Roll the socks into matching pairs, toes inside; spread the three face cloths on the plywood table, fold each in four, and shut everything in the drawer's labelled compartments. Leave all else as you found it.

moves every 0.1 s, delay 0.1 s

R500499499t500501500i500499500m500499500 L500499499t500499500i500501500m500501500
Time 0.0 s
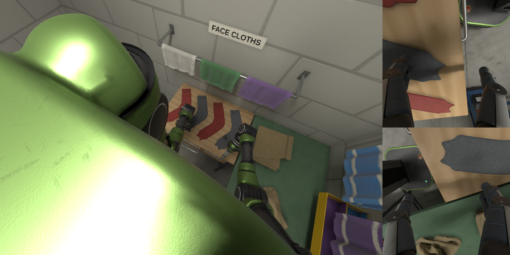C566 R567725310500600500571500571126t500425646i512574647m488574647e559645242 L486744355500600500429500429126t500575645i512426647m488426647e475652293 E545566

R500500498502498499500t500509500i500491500m500491500 L501497499500502500500t500491500i500509500m500509500
R501501497504495497500t500512500i500488500m500488500 L502493500500506500500t500488500i500512500m500512500
R502502495507491495500t500511500i500489500m500489500 L504489502500510500500t500489500i500511500m500511500
R504503494510487493500t500510499i500490499m500490499 L506485503500515500500t500489500i500511500m500511500
R504503493512484492500t500511500i500489500m500489500 L508484504500518500500t500489500i500511500m500511500
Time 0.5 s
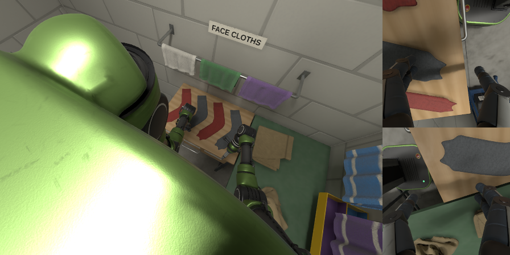C566 R567726310502600503567496574109t500436646i512562647m488562647e558646240 L486743355500600500425500433110t500564646i512437647m488437647e475652292 E545566

R505503492511482491500t500511500i500489500m500489500 L508485504500519500500t500489500i500511500m500511500
R505503492508480491500t500512500i500488500m500488500 L509487505501519500500t500489500i500511500m500511500
R505502493505479492500t500511500i500489500m500489500 L509489505501519500500t500489500i500511500m500511500
R505501493502478492500t500511500i500489500m500489500 L510491505500519500500t500489500i500511500m500511500
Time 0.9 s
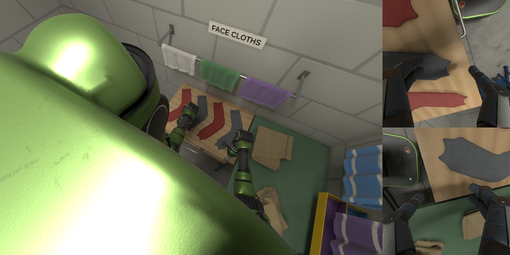C566 R569727308510598517550481584084t500449646i512550647m488550647e556649232 L489738358500600500413500450085t500552646i512450647m488450647e475652291 E545566

R506501493501477492500t500511500i500488500m500488500 L510492505500519500500t500489500i500511500m500511500
R506501493500477491500t500512500i500488500m500488500 L510492505500519500500t500489500i500512500m500512500
R506501492500478491500t500501500i500499500m500499500 L510492504500519500500t500496500i500502500m500502500
R506500492500478491500t500509498i500493499m500493499 L510493504500518500500t500491498i500507499m500507499
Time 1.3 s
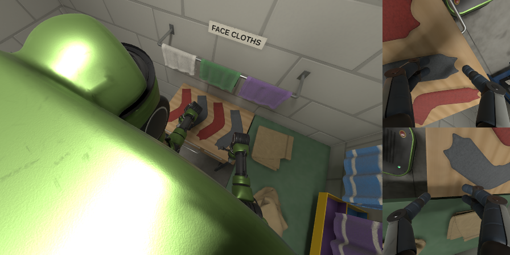C566 R571728307514597522525475594057t500462646i512536647m488536647e554650228 L492735360500600500404500471059t500539646i512462647m488462647e475652290 E545566

R506500492500478492500t500504500i500496500m500496500 L511494504500518500500t500496500i500504500m500504500
R506500492500477492500t500509498i500493499m500493499 L511494504500519500500t500492499i500506499m500506499
R505501492500477492500t500518495i500485497m500485497 L511494504501519500500t500483496i500514497m500514497
R505500492500477491500t500505499i500496499m500496499 L511494504501519500500t500496499i500504499m500504499
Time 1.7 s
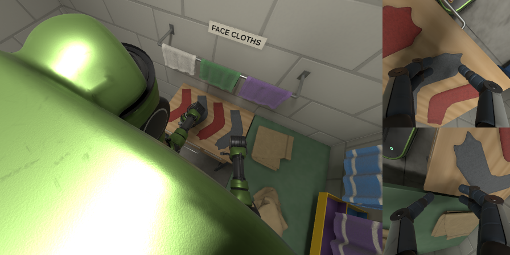C566 R573728305516595526498474597045t500469645i512531647m488531647e553651224 L496733361500600500400500492046t500532645i512468647m488468647e475652290 E545566

R505501492500478491500t500496502i500502501m500502501 L511495504500519500500t500504501i500499501m500499501
R505500493500478491500 L511495504500519500500
R505500493500478491500 L512495503500519500500
R504500493500477491500 L512495503500519500500
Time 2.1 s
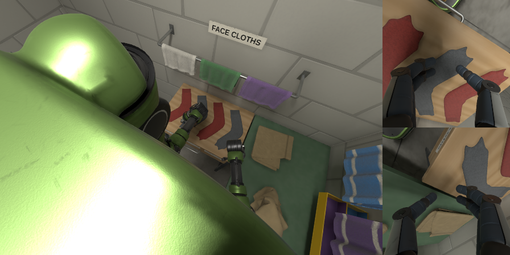C566 R575728303518594530473475593037t500473645i512527646m488527646e552652218 L499732363500600500401500511038t500528645i512472646m488472646e475652289 E545566

R503500493500477492500t500499500 L512495503500518499500
R503500493499477493500 L512495503501519500500
R502500493497477494500 L512495503503519500500
R502500494496477495500 L513495503504520500500
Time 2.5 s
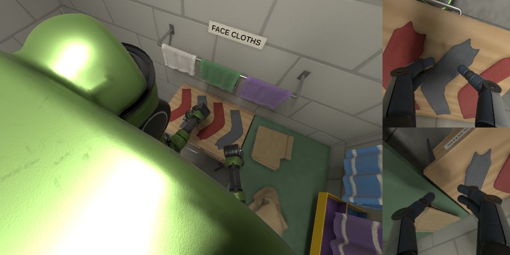C566 R576728301518592534448479583043t500469646i512529647m488529647e551652212 L503730364500600499406500533044t500531645i512470647m488470647e474652288 E545566

R502500494495477496500 L514495503504520500500
R502500494494478496500 L514495503504520501500
R502500494494478496500 L514496502505520501500
R502500494494477496500 L514496501505520500500
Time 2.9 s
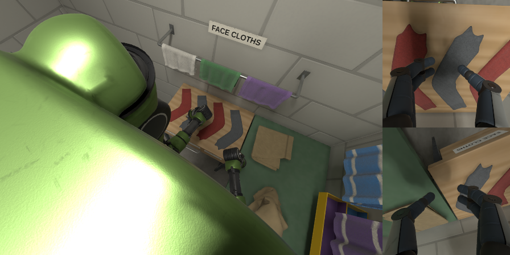C565 R577728299514593534426486566043t500469646i512529647m488529647e551652208 L508729366500600503416498553044t500531645i512470647m488470647e473652287 E545566

R502500494494477496500 L514496501505520500500
R501499494494477496500 L514495501504520500500
R501499494494477497500 L514495501504520501500
R501499494494477497500 L515496501504520501500
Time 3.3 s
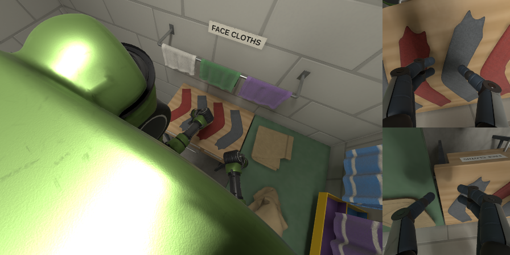C565 R578729298509595531411494545043t500469646i512529647m488529647e551652205 L512728367500600509430494571044t500531645i512470647m488470647e471652284 E545566

R501500494494477496500 L516496501505520500500
R501500494494477496500 L516496501505520500500
R500500494494477496500 L516496501505520500500
R500499494494477497500 L516496500504520500500
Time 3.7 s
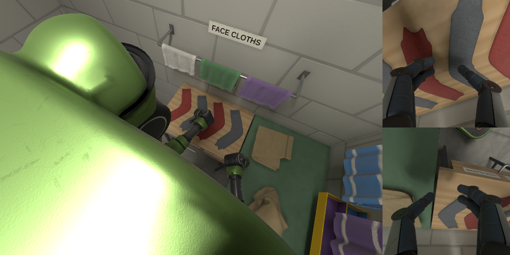C565 R578729296506597526402500520043t500469646i512529647m488529647e550652202 L518726368502599513449490585044t500531645i512470647m488470647e470652283 E545566

R500499494494477496500 L516496500504520500500
R499500494494477496500 L517496500504520500500
R499500494494477496500 L517496500505520500500
R499500494494477497500 L517497500505520501500
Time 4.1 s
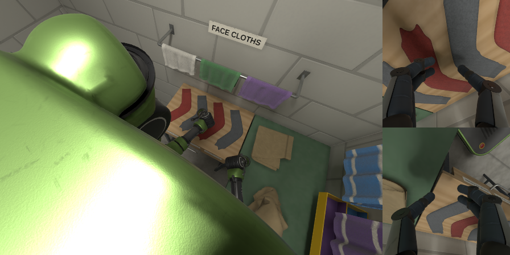C565 R578729294503598519401505490043t500469646i512529647m488529647e550652199 L524725368505598518473484595044t500531645i512470647m488470647e468652281 E545566

R498499494494477497500 L517497500505520501500
R498499494494478497500 L516497500504519500500
R498499495495480497500 L515497499504518500500
R498499496496483497500 L513497499503515500500
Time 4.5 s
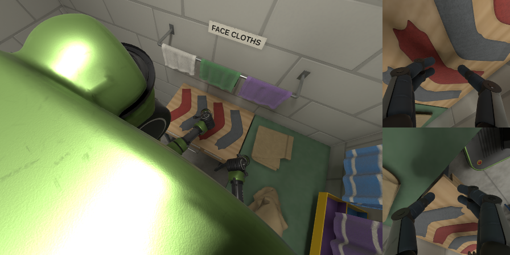C565 R578729292503599513406507467043t500469646i512529647m488529647e549651196 L529724369508597521493480598044t500531645i512470647m488470647e467652281 E545566

R498500497497486498500 L511498499503512500500
R498500497498491498500 L507499500502508500500
R499500498
L501499499
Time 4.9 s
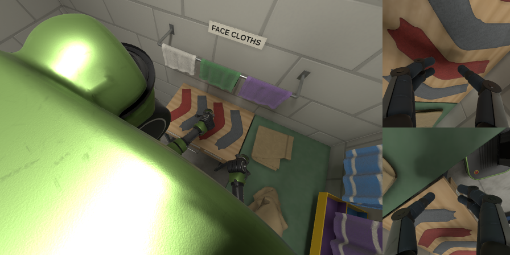C565 R577729291504600509414508449043t500469646i512529647m488529647e549651195 L534724369511597523509476597044t500531645i512470647m488470647e467652280 E545566

hold
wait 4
R499499498 L499499499
hold
hold
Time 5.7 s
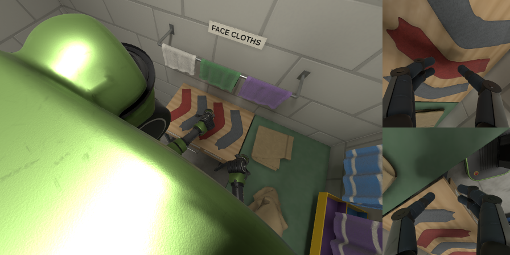C565 R577729291504600508416508447043t500469646i512529647m488529647e549651194 L535724369512597523511476596044t500531645i512470647m488470647e467652280 E545566

L499499499
hold
L499499499
hold
B500501500
B503509500
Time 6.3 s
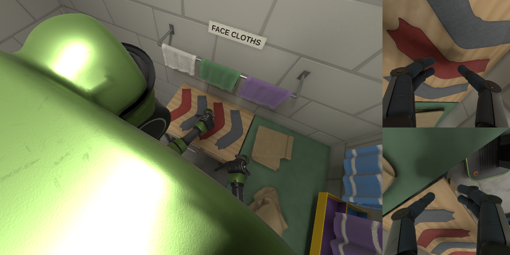C565 R577729290504600508416508447043t500469646i512529647m488529647e549651194 L534724369512597523511476596044t500531645i512470647m488470647e467652280 E545566

B507523500
R498500502499500500500 B512537500
R496500505 B515547501
B516552501
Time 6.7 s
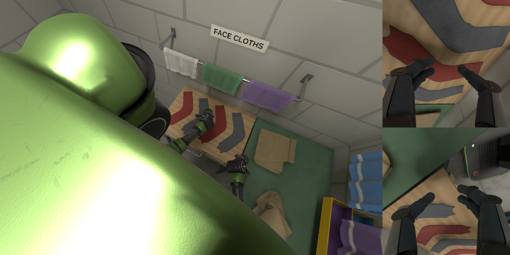C567 R571733286504600509416508447043t500469646i512529647m488529647e543655191 L529727364511596524511475596044t500531645i512470647m488470647e460656277 E545566

B515551500
B513543500
B510531500
B505517500
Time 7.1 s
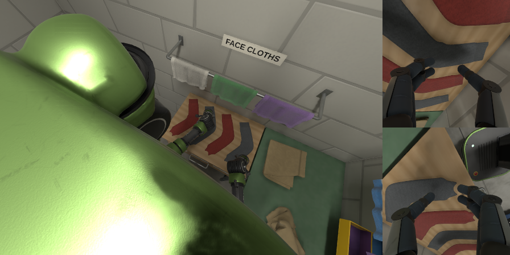C567 R571731283504600507416507446043t500469646i512529647m488529647e546653183 L528727361512597522511476597044t500531645i512470647m488470647e463654269 E545566

hold
hold
hold
hold
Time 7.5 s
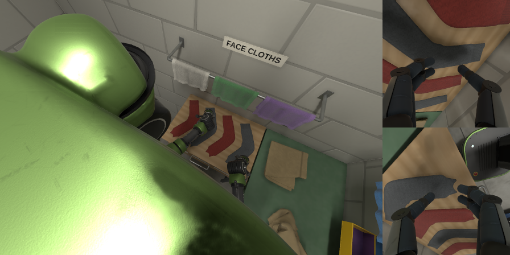C567 R572731281504600508416507446043t500469646i512529647m488529647e544653185 L529726359511597523511475596044t500531645i512470647m488470647e461654271 E545566

hold
hold
hold
hold
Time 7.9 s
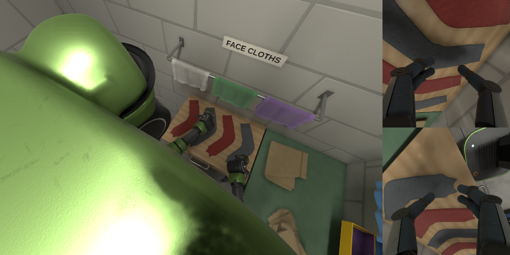C567 R572731282504600508416507446043t500469646i512529647m488529647e544653186 L529726361512597523511476596044t500531645i512470647m488470647e461654271 E545566

hold
hold
R500499499 L500499499
Re500503500 Le500503500
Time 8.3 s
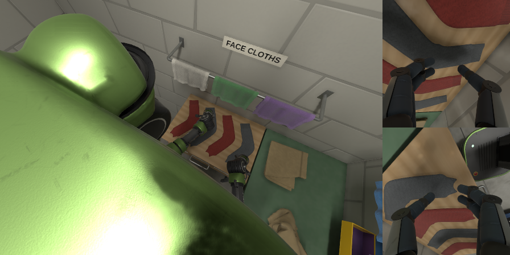C567 R571731283504600508416507446043t500469646i512529647m488529647e544653187 L528726361512597523511476596044t500531645i512470647m488470647e461654272 E545566

Re500506499 Le499506499
Re500509498 Le498509498
Re500512497 Le498512498
Re500514496 L500498499e498514498
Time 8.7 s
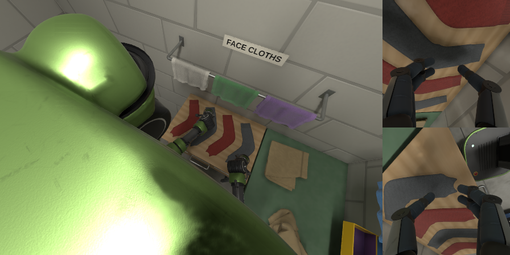C566 R573730286504600508416507447043t500469646i512529647m488529647e545654189 L531725364512597523512476596044t500531645i512470647m488470647e462654275 E545566

Re500517496 Le497517498
Re500519496 Le497519497
Re500521496 L499499499e497522497
R499498500e500523497 Le497523497
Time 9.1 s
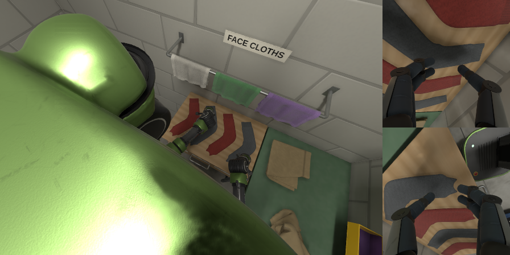C567 R572726285504600508415507447043t500469646i512529647m488529647e543655188 L530720364512597523512476596044t500531645i512470647m488470647e460655275 E545566

Re500525497 Le498525498
Re500526497 Le498526498
Re500527498 Le499527499
Re500527499 Le499527499
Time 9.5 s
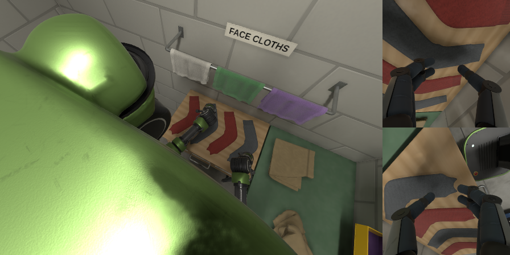C566 R573717289504600508416508447043t500469646i512529647m488529647e545655190 L531712367512597523512476596044t500531645i512470647m488470647e461655277 E545566

Re500527499 Le500527500
Re500527500 Le501527501
R500500499e500527501 Le501527501
Re500527501 Le502527502
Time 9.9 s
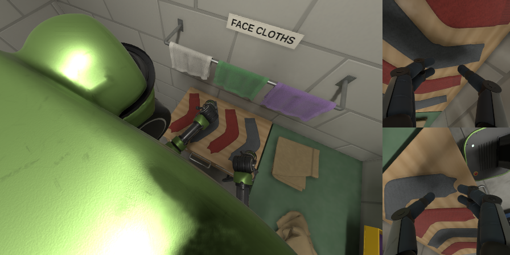C567 R572712284504600508416508447043t500469646i512529647m488529647e544658185 L530707362512597523511476596044t500531645i512470647m488470647e460659272 E545566

Re500527502 Le502527502
Re500527503 Le503527503
Re501527504 Le503527503
R499500499e501527504 Le503527503
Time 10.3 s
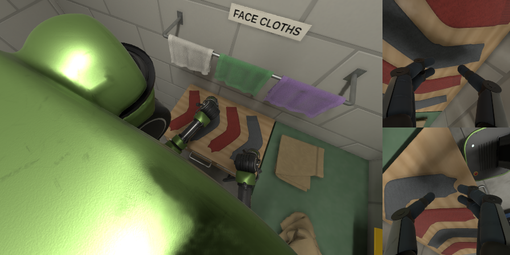C567 R573699289504600508416507446043t500469646i512529647m488529647e545655190 L530694367512597523511476596044t500531645i512470647m488470647e461655277 E545566

Re501527505 Le504527504
Re501525505 Le504525504
Re501521505 L500500499e504521504
Re501517505 Le503516503
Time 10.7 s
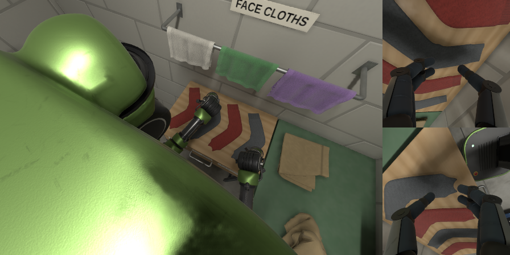C566 R574688288504600508416507447043t500469646i512529647m488529647e546652191 L532683367512597523512476596044t500531645i512470647m488470647e464653278 E545566

Re500513504 Le503513503
hold
R500501499e500507502 L499500499e501507501
hold
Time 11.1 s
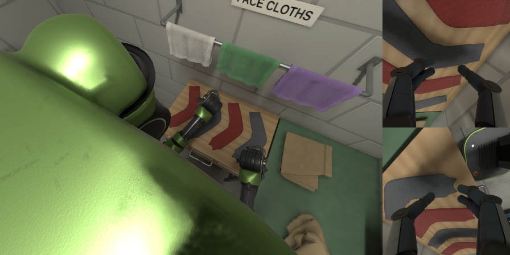C566 R573684285504600508416507446043t500469646i512529647m488529647e546653189 L531678364512597523511476596044t500531645i512470647m488470647e463653275 E545566

hold
hold
hold
E493499
E470494
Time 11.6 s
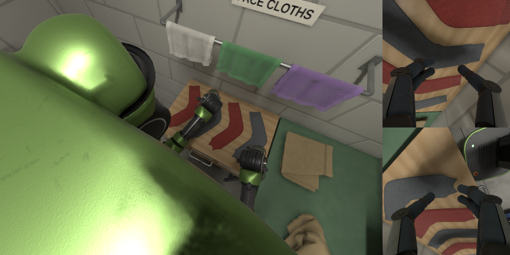C566 R573683285504600508416507447043t500469646i512529647m488529647e546653190 L531678364512597523511476596044t500531645i512470647m488470647e464653276 E545566

E438488
E410482
R499499499 E398480
E408481
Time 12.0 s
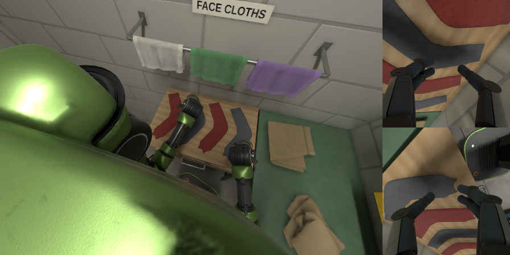C564 R564686301502600508429507430043t500469646i512529647m488529647e557656201 L506681368507597525491476597044t500531645i512470647m488470647e459656268 E530563

E437487
hold
R500500499
hold
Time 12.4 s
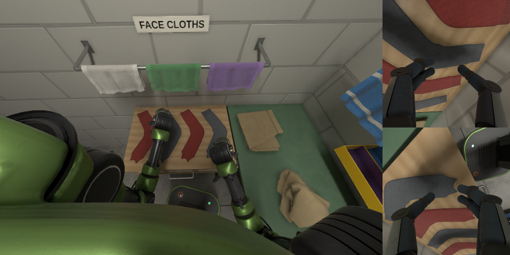C560 R540685315500600508454507412043t500469646i512529647m488529647e564655218 L464680361498597526461476589044t500531645i512470647m488470647e450656251 E515560

hold
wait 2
R499501500 L510502504
R499502501 L522504510
R498504503499500500500 L536508517499499500500
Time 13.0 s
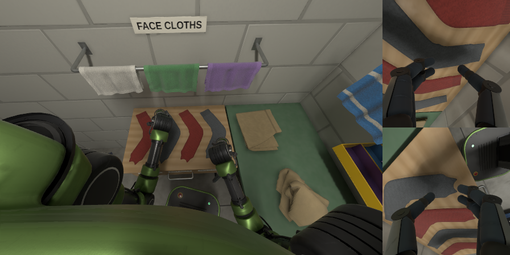C560 R539686315499600508455507411043t500469646i512529647m488529647e564655219 L462680360498597526460476588044t500531645i512470647m488470647e450656251 E514560

R498505505 L546510522
R498507506498501500500 L551512524499499499500
R498507506498501500500 L552512524499499499500
R498507505 L550511523499499499500
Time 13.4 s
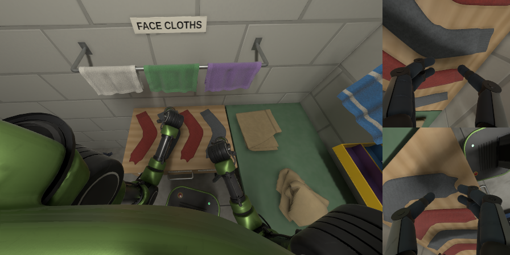C560 R538687317500600507455506411043t500469646i512529647m488529647e564656221 L476684367498597525459477588044t500531645i512470647m488470647e453656261 E514560

R498507504498500500500 L548511522
R498508504 L546511521499499499500
R498508504498500500500 L544511521499498499500
R498508504 L542511520
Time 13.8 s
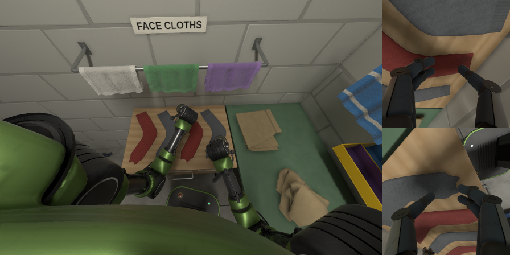C560 R538690319500600505455504411043t500469646i512529647m488529647e562656223 L492688375498597523458478588044t500531645i512470647m488470647e460655272 E514560

R499508504498501500500 L541511519
R499508504 L538510518499499499500
R499508504498501500500 L536510518
R499508504 L534510517499499499500
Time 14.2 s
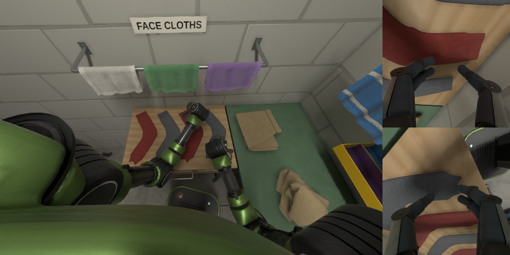C560 R537693320500600503454502411043t500469646i512529647m488529647e561656225 L506692382498597522456479588044t500531645i512470647m488470647e468652282 E514560

R499508504498500500500 L532510516499499499500
R499509503 L530510515498499499500
R499509503 L528509514497499499500
R499509503 L526509514495499499500
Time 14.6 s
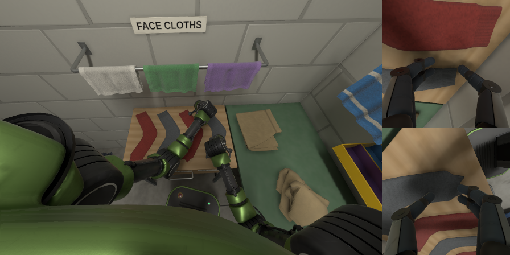C560 R537696322500600501454500411043t500469646i512529647m488529647e560656227 L517696388499598520455481587044t500531645i512470647m488470647e475647291 E514560

R499508503 L525509513493499499500
R500509503 L523509512491500499500
R500509503 L521509512490500499500
R500509502 L518508510491500499500
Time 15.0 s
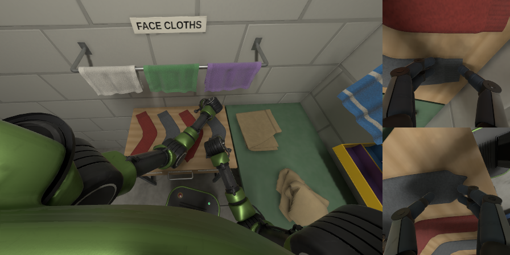C560 R537699323500600500454500411043t500469646i512529647m488529647e560656228 L526699392499599513454488588044t500531645i512470647m488470647e483640300 E514560

R499508502 L514506509492500499500
R499507501 L511505506493500500500
R499505501 L507503504495500500500
L504502502497500500500
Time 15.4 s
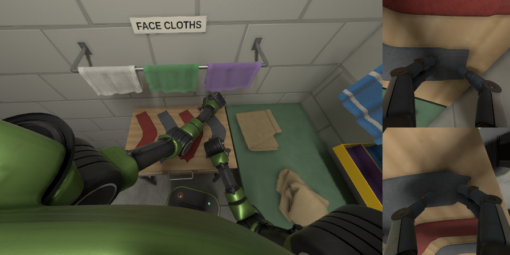C560 R537702324500600500454500411043t500469646i512529647m488529647e560656228 L532702395500600503454497589044t500531645i512470647m488470647e489632309 E514560

hold
hold
hold
hold
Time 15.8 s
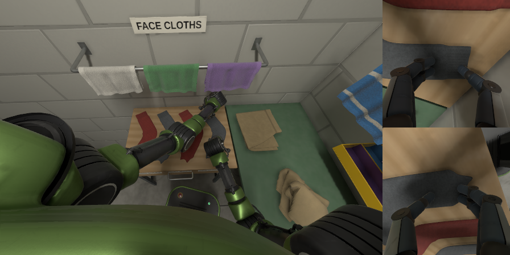C560 R536703324500600500454500411043t500469646i512529647m488529647e560656228 L533703396500600500454500589044t500531645i512470647m488470647e491629312 E514560

hold
hold
L499499499
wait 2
R499500500 L499500499
R499501500 L499501499
R499502500 L499502499
R499503499 L499503499
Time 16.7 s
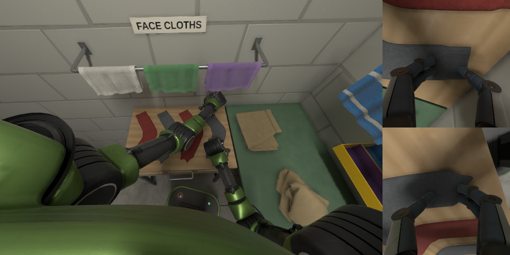C560 R536703324500600500454500411043t500469646i512529647m488529647e560656228 L533703396500600500454500589044t500531645i512470647m488470647e491629312 E514560

R500503499 L499503499
R500504499 L499503499
R500504499 L499503499
R499504499 L499503499
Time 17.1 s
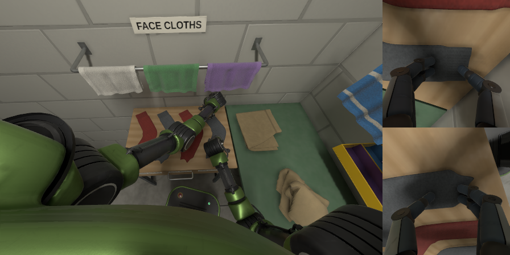C560 R536704324500600500454500411043t500469646i512529647m488529647e560656228 L533705396500600500454500589044t500531645i512470647m488470647e491628312 E514560

R499503499 L499503499
R499503499 L499503499
R500503499 L499503499
R500504499
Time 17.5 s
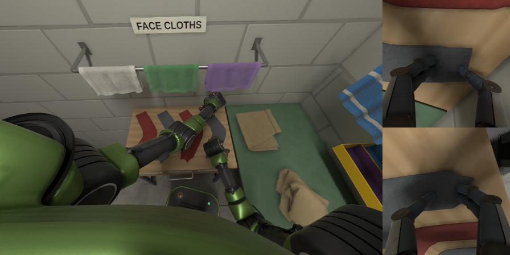C560 R536705324500600501454500411043t500469646i512529647m488529647e560656228 L533705396500600500454500589044t500531645i512470647m488470647e491628313 E514560

Ri500501500m500501500
hold
hold
R500503500t500505500i500496500m500496500 L500502498t500495500i500505500m500505500
R500503501 L500502497
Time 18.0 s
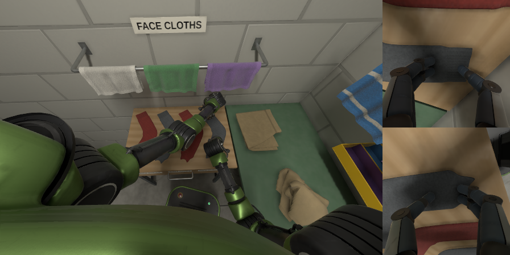C560 R537706325500600501454500411043t500469645i512529646m488529646e560656229 L533705397500600500454500589044t500531645i512470647m488470647e492627313 E514560

R501502502t500505500 L501502496t500495500
R502502502t500505500i500496500m500496500 L501502496t500495500i500505500m500505500
R502503502t500505500i500496500m500496500 L501502496t500495500i500505500m500505500
R502502502t500505500m500496500 L501502495t500495500i500505500m500505500
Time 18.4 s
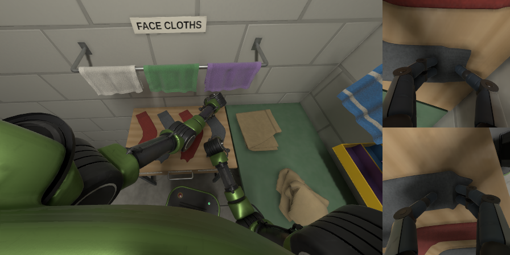C560 R537706325500600501454500411034t500474645i512525646m488525646e560656229 L533705396500600500454500589033t500525645i512475646m488475646e492628313 E514560

R502502502t500505500i500496500m500496500 L501503495t500495500i500505500m500505500
R502503502t500505500m500496500 L501502495t500495500i500504500m500505500
R502502502t500505500i500496500m500496500 L501502495t500495500i500504500m500504500
R501502502t500505500m500496500 L501503495t500495500i500504500m500504500
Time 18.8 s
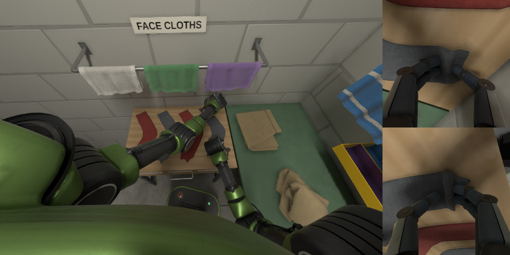C560 R537706326500600501454501411025t500479645i512522646m488521646e559656230 L534705395500600500454499589022t500520645i512480646m488480646e492629312 E514560

R501503502t500504500i500497500m500496500 L501503495t500495500i500504500m500504500
R502503502t500504500i500497500m500496500 L501503494t500496500i500504500m500504500
R502502502t500504501i500497501m500496501 L501502494t500496500i500504500m500504500
R502502502t500504501i500497501m500496501 L501502495t500496500i500504500m500504500
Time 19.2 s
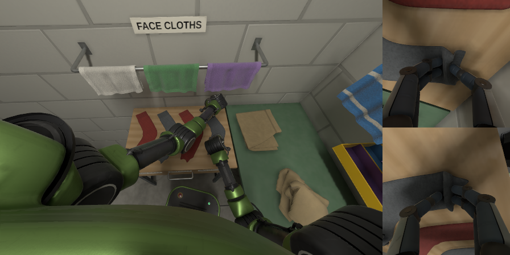C560 R538706328500600501454501411016t500484645i512518646m488517646e559656230 L534705394500600501454499589012t500514645i512485646m488485646e492629311 E514560

R502503502t500504500i500496500m500496500 L501502495t500496501i500504501m500504501
R502503502t500505500i500495500m500495500 L501503495t500496501m500504501
Rt500505500i500495500m500495500 L501503495t500496500i500504500m500504500
R501502501t500505500i500496500m500495500 Lt500495500i500505500m500505500
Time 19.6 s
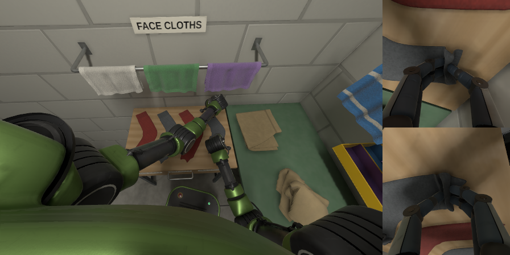C560 R539706329500600501454501411007t500489645i512514646m488512647e559656231 L535705393500600501454499589004t500510646i512489647m488489647e492630310 E514560

Rt500505500i500496500m500495500 Lt500494500i500505500m500505500
Rt500505500i500496500m500495500 Lt500499500i500505500m500505500
R500503499t500505500i500496500m500495500 L499503497t500500499i500506499m500506499
Rt500500499i500495500m500494500 Li500507499m500507499
